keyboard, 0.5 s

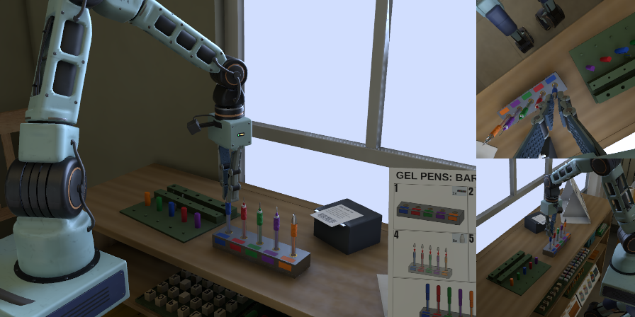R -23 506 1162, 0 100 0, -54 0 84, 10. Camera 644, 0 34 94, 100 1 0

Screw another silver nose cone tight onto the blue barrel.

> r1 e1 z15
